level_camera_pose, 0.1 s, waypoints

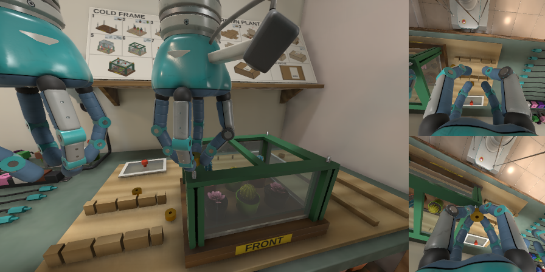R -15 76 161, -1 100 1, -99 -1 15, 17, tips 0 -14 122, 15 0 123, 0 17 122, -16 0 122. L -155 68 135, 0 100 0, -48 0 -88, 29, tips 0 21 123, 21 0 123, 0 -21 123, -21 0 123. Base. Camera 1109, 0 29 96, 100 0 0
R496519290499600501401499515017t500500500i500500500m500500500r500500500 L461517284500600500452500412029t500500500i500500500m500500500r500500500 B500500500

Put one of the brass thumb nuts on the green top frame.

R497520291499600500401499516003t500509495i485500492m500486493r514500493 L461517284500600500452500412031
